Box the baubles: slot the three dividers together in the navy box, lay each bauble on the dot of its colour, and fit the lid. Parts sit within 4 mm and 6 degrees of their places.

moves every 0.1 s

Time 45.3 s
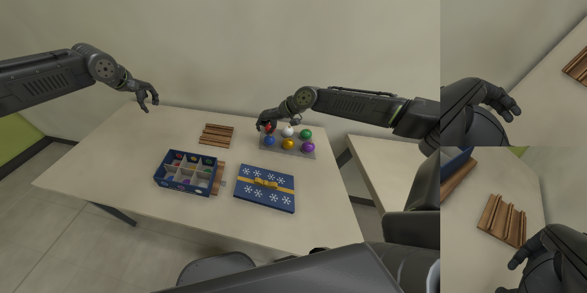C549 R548606361499600501414498551014t513520604i513557605m505536562r492534555l482532550e610546291 L437578364500600500471500404038t513486604i520436605m505436605r492466556l482467550e396533274

R540509519499509498500t500505499i500495499m500500499r500500499l500500499e501502499
R530513514t500501500i500499500m500501500r500500501l500501500
R520514509i500502500r500500501
R510511504m500500501l500500501
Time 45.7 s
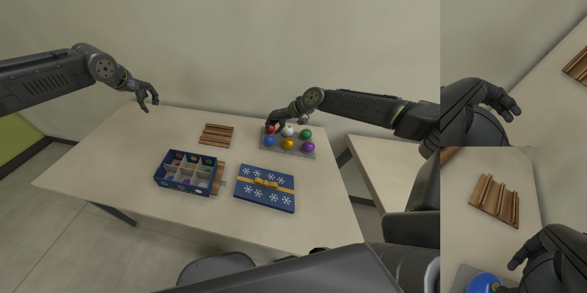C549 R558610366500600500417500556013t513521604i513557605m505537562r492534556l482533550e611548290 L437578364500600500471500404038t513486604i520436605m505436605r492466556l482467550e396533274

Rm500500501
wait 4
R499499499
R498499499
hold
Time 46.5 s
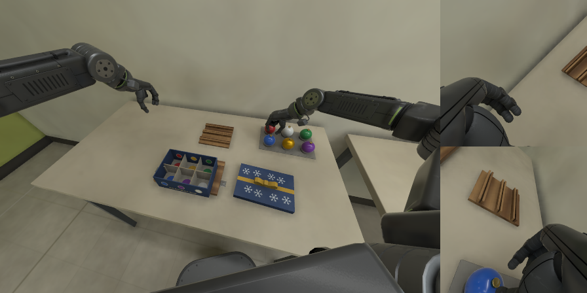C549 R559611366500600500417500556014t513521604i513558605m505537562r492534556l482533550e611548290 L437578364500600500471500404038t513486604i520436605m505436605r492466556l482467550e396533274

hold
hold
R500506499t500502500i499499500
R500513499t500504500i499496500
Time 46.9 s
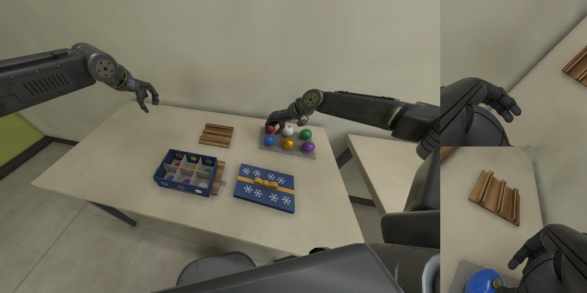C549 R558612366500600500417500556013t513522604i513557605m505537562r492534556l482533550e610548291 L437578364500600500471500404038t513486604i520436605m505436605r492466556l482467550e396533274

R501516499i500496500
R501515499t500504500i500496500
R500510498t500503500i501496500
Rt500503500i501496500
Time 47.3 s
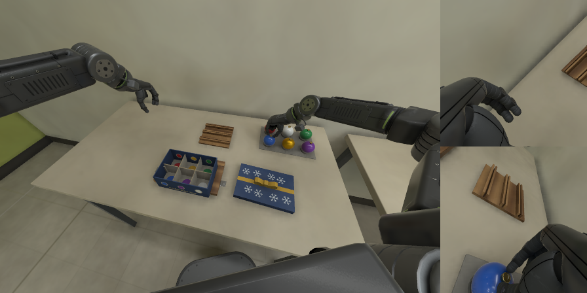C549 R559617366500600500417500556005t513526604i513552605m505537562r492534556l482533550e610550291 L437578364500600500471500404038t513486604i520436605m505436605r492466556l482467550e396533274

Rt500503500i501496500
Rt500503500i500499500
Rt500504500i499501500
R500497499t500503499i500496499r500500499l500500499
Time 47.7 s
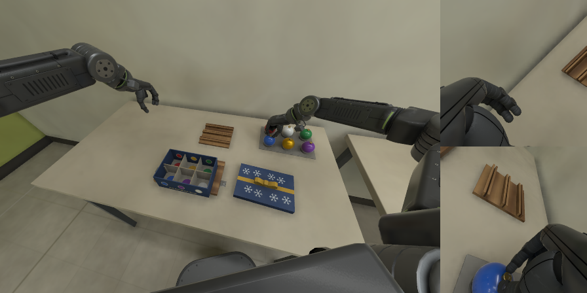C549 R559617366500600500417500556003t513529604i513552606m505537562r492534556l482533550e610551291 L437578364500600500471500404038t513486604i520436605m505436605r492466556l482467550e396533274

R500486499t501506498i501491498m500500497r500500497l500500498
R499472499l501500498
R493456496t500507498i501493498r500500497l501500498
R485447492m500500497l501500498e501481496
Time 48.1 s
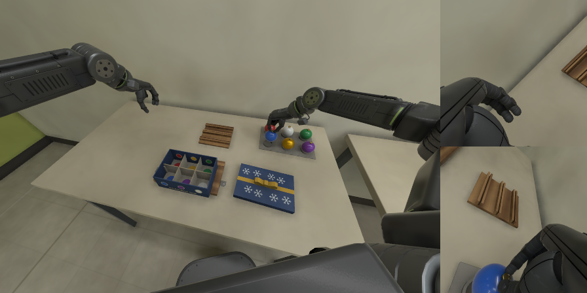C549 R558608366500600500417500556001t513529604i513549605m505537560r492534552l483533548e611548290 L437578364500600500471500404038t513486604i520436605m505436605r492466556l482467550e396533274

R468454485r500500498l500500498e497479500
R453469478t501508498m500500497r500500498l500500498e493480504
R441484473e488483510
R437494471m500500498r500501498l500501498e484484514
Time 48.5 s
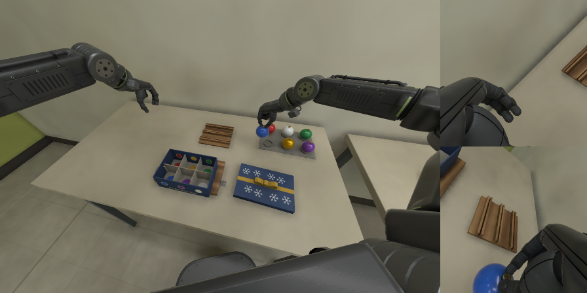C549 R542598359501600500418500557001t513530604i513549605m505537556r492533550l482533546e610542290 L437578364500600500471500404038t513486604i520436605m505436605r492466556l482467550e396533274

R435498470e480484517
R435500469e474481520
R435500469
R435500468t501507498i501493498m500500499r499501499l500501499
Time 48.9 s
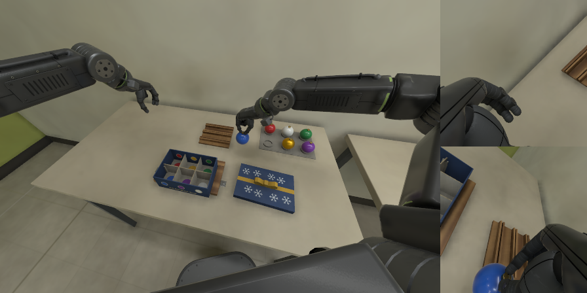C549 R520598349501600500417501556001t513530604i513549605m505537555r492534549l482534544e602535296 L437578364500600500471500404038t513486604i520436605m505436605r492466556l482467550e397533274

R434499469
R435500469e455483524
R435500469e451484523
R435500469e448487522
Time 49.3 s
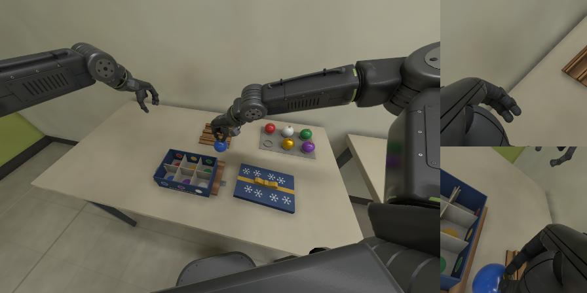C549 R498598339501600500417501556001t513530604i513549606m505537555r491535548l482535544e587529304 L437578364500600500471500404038t513486604i520436605m505436605r492466556l482467550e397533274

R435500469e445491520
R435500469e443495518
R435500469e441497515
R435499469e439500512
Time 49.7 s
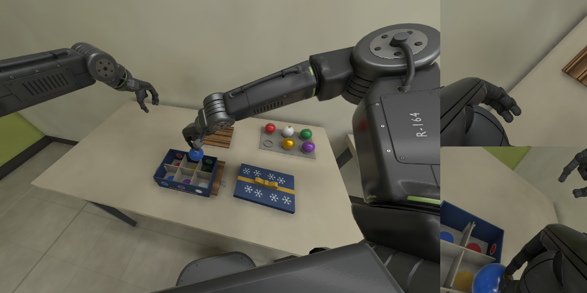C549 R476598329501600500417501556001t513530604i513549606m505537555r491535548l482535544e568526311 L437578364500600500471500404038t513486604i520436605m505436605r492466556l482467550e397533274

R436500470e438501508
R439500471e440503504
R449500475e449502500
R462500480e461502498
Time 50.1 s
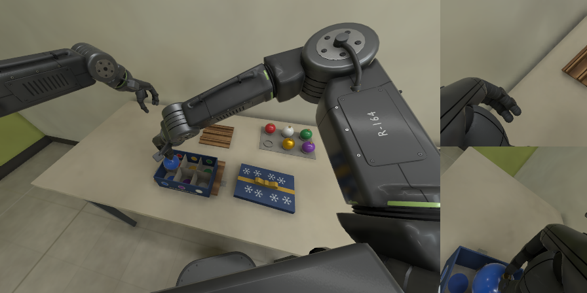C549 R457598320501600500417501556001t513530604i513549606m505537555r491535548l482535544e548526312 L437578363500600500471500404038t513486604i520436605m505436605r492466556l482467550e397533274

R478500488
hold
R498499498500500501500
hold
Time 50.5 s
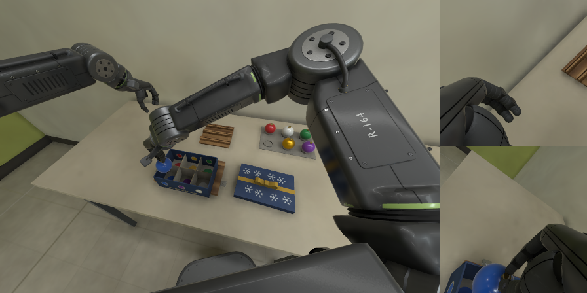C549 R453598318500600500417500556001t513530604i513549606m505537555r491535548l482535544e542527312 L437578364500600500471500404038t513486604i520436605m505436605r492466556l482467550e397533274

hold
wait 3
R503499500
hold
hold
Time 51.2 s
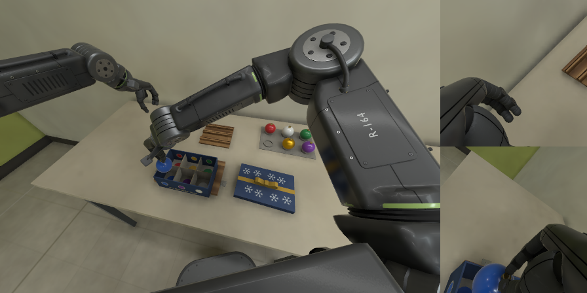C549 R453598318500600500417500556001t513530604i513549606m505537555r491535548l482535544e543527312 L437578364500600500471500404038t513486604i520436605m505436605r492466556l482467550e397533274

hold
hold
R500506499
R499514498
R499524498
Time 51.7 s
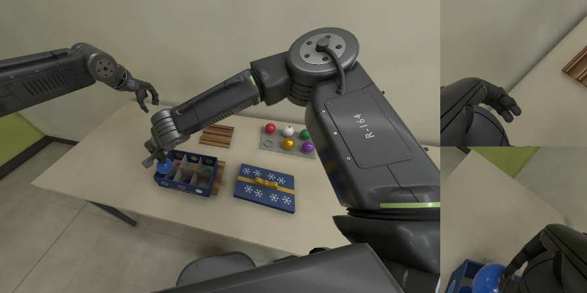C549 R453601318500600500417500556001t513530604i513549606m505537555r491535548l482535544e542528312 L437578364500600500471500404038t513486604i520436605m505436605r492466556l482467550e397533274

R499532498
R500535499
R501534499e493522505
R501527499
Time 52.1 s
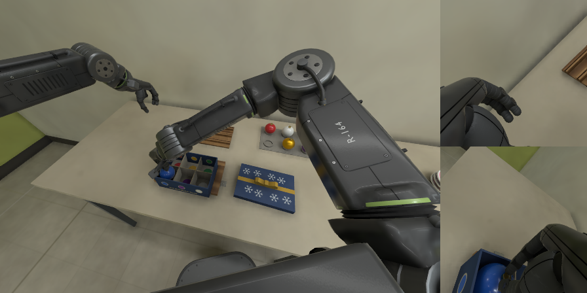C549 R452612318500600500417500557001t513530604i513549606m505537555r491535548l482535544e540535314 L437578363500600500471500404038t513486604i520436605m505436605r492466556l482467550e397533274

R502520499
R501513499
R501508499
hold
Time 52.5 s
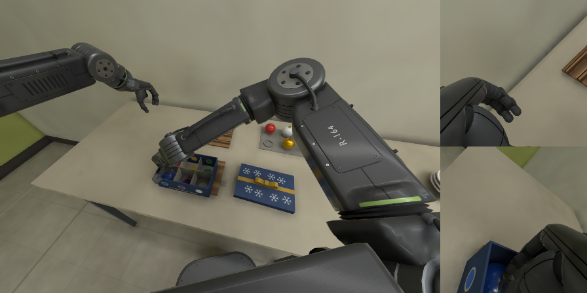C549 R452617318500600500417500556001t513530604i513549606m505537555r491535548l482535544e539539315 L437578363500600500471500404038t513486604i520436605m505436605r492466556l482467550e397533274

hold
Rt502506498
hold
hold
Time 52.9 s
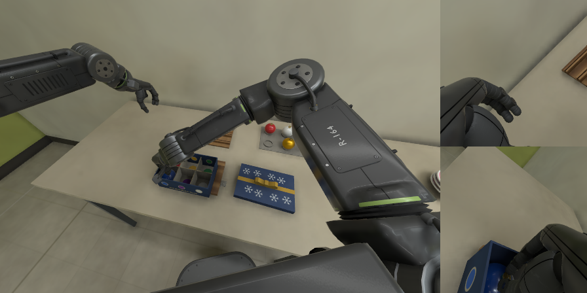C549 R452617318500600500417500556001t514529604i513549605m505537555r491535548l482535544e539539315 L437578364500600500471500404038t513486604i520436605m505436605r492466556l482467550e397533274

Rt500503499i500497499
Rt499500500i500501500
Rt500499500
Rt500499500i500502500
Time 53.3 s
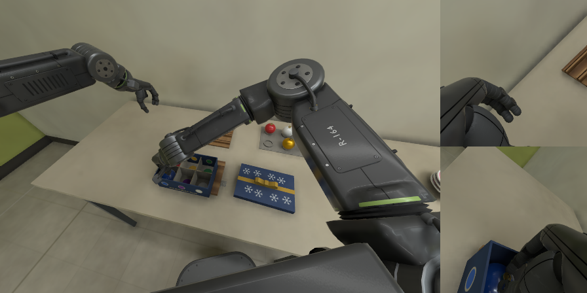C549 R452617318500600500417500556003t513528604i513550606m505537555r491535548l482535544e539539315 L437578364500600500471500404038t513486604i520436605m505436605r492466556l482467550e397533274

Rt500498500i500502500
Rt500497500i500503500
Rt500494500i499507500m500499502r500499502l500500501
Rm500498503r500499504l500498504
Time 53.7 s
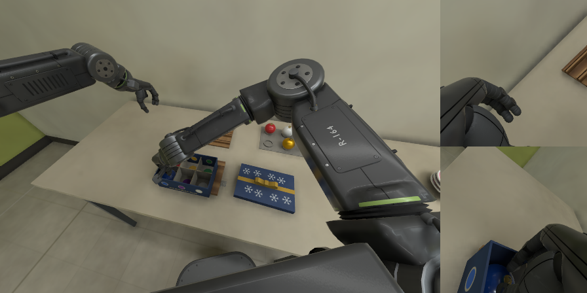C549 R452617318500600500417500556010t513524604i513556606m505536556r491534549l482535544e539539315 L437578364500600500471500404038t513486604i520436605m505436605r492466556l482467550e397533274

Rm500500506r500499503l500499503
Ri500502500
R501497500r500500502l500500501
R501494499m500500502l500500501
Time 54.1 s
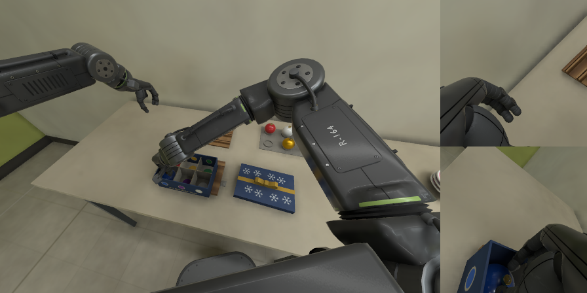C549 R452617318500600500417500556012t513522604i513557605m506537561r491534553l481534547e539539315 L437578364500600500471500404038t513486604i520436605m505436605r492466556l482467550e397533274

R502486500i500502500l500500501
R504477500r500500502l500500501
R514473507500501500500l500500501
R530476517500502500500i500499500r500500502e531480498
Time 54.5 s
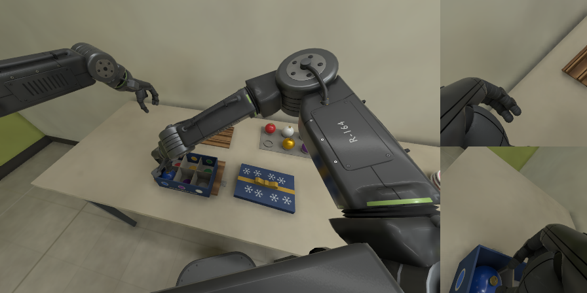C549 R455610320500600500418500557013t513522604i513558605m506536562r491534555l481534548e542535314 L437578364501600500471500404038t513486604i520436605m505436605r492466556l482467550e397533274

R546483527500503500500l501500501e544484499
R556491532500504500500e552489498
R559496534500504500500e554495497
R560499535500504500500l500499501e553498494
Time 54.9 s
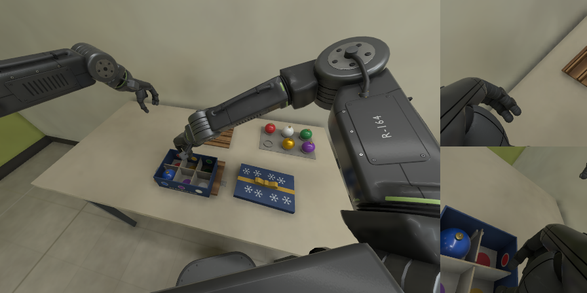C549 R472607330500600500420500560013t513522604i513558605m506536562r491534556l482534549e557531314 L437578364500600500471500404038t513486604i520436605m505436605r492466556l482467550e397533274

R560499535500504500500e549500492
R560499535500504500500e548499489
R560499535500504499500e548506488
R560499535500504499500e548512487
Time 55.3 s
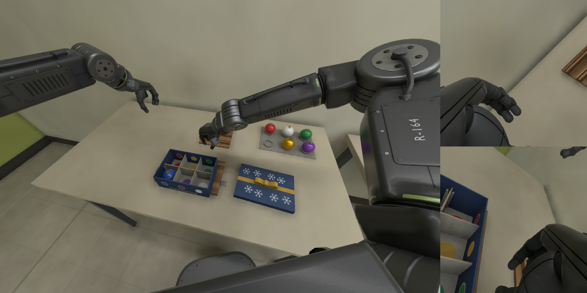C549 R492607343500600500423500564013t513522604i513558605m506536562r491534556l482533550e575531310 L437578363500600500471500404038t513486604i520436605m505436605r492466556l482467550e397533274

R560499535500504499500e543515487
R559499535500504500500e543519485
R559499535500504500500
R560500535500504500500
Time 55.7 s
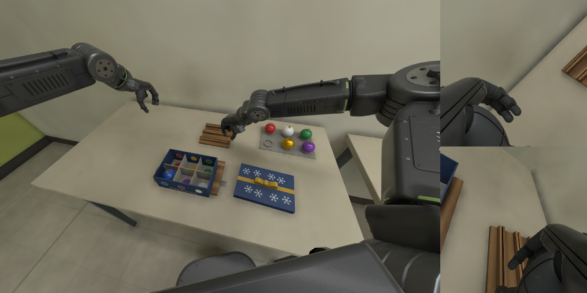C549 R512607355499600500426500567013t513522604i513558605m506536562r491534556l482533550e590536305 L437578363500600500471500404038t513486604i520436605m505436605r492466556l482467550e397533274

R560499535501504499500
R560499535501504499500
R559499534500504499500
R559499535500504500500e514514492
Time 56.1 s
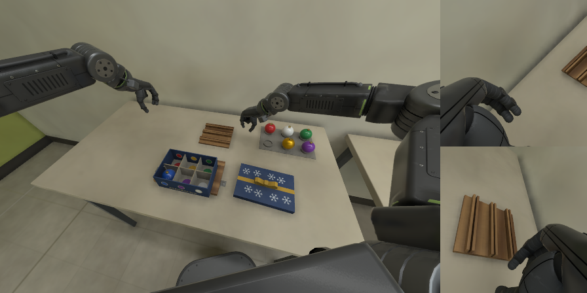C549 R532606367500600500429500571013t513522604i513558605m506536562r491534556l482533550e599542300 L437578364500600500471500404038t513486604i520436605m505436605r492466556l482467550e396533274

R559499535500504500500e510512494
R559499535501504500500e506511497
R559501534501504499500
R558502534501504499500
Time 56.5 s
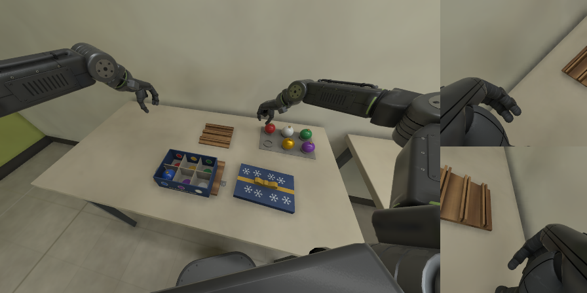C549 R552607379500600500433500574013t513522604i513558605m506536562r491534556l482533550e602546299 L437578364500600500471500404038t513486604i520436605m505436605r492466556l482467550e396533274

R550508529501504499500
R536513520
R520514511
R509509504
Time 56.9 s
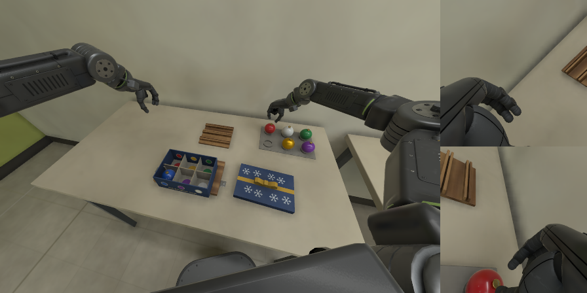C549 R564611386500600500435500576013t513522604i513558605m506536562r491534556l482533550e601551300 L437578363500600500471500404038t513486604i520436605m505436605r492466556l482467550e396533274

R503504501
hold
R499500499500500500500
R499499499
hold
R500500499t500502500i500497500
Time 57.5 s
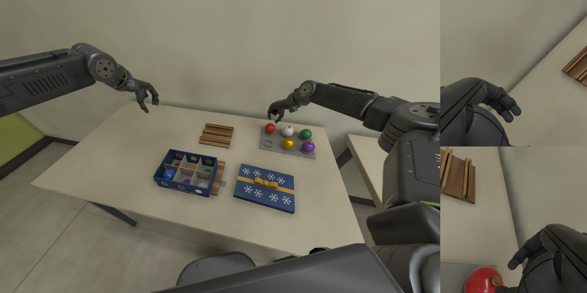C549 R564612387500600500435500576013t513522604i513558605m506536562r491534556l482533550e601552300 L437578363500600500471500404038t513486604i520436605m505436605r492466556l482467550e396533274

R500506499t500504500i500495500
R499512499t500504500i500495500
R499515498t499504500i500495500
R499514498t499504500i500495500
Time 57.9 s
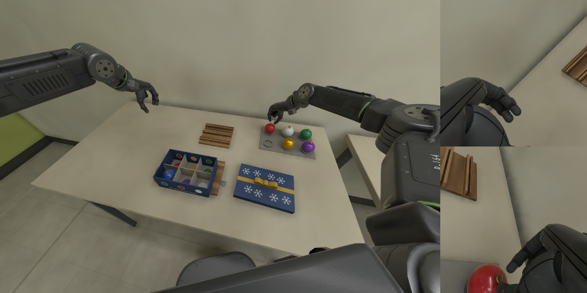C549 R564615387500600500435500576006t513526604i513552606m506536562r491534556l482533550e600554301 L437578363500600500471500404038t513486604i520436605m505436605r492466556l482467550e396533274

R499510498t500504500i501494500
Rt500504500i501494500
Rt501500500i500498499
Rt501504498i501494497r500500499l501500499
